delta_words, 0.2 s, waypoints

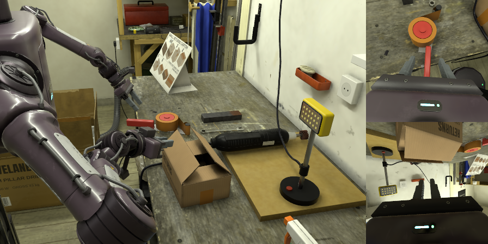R -43 512 808, 60 37 70, -76 1 65, 15. L -203 644 1334, 60 79 -7, -11 -1 -99, 60. Base. Camera 765, 1 48 88, 100 -1 0

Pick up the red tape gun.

R right 0 L right 10 down 28 near 5 tipaway 0 close 10 B500500500
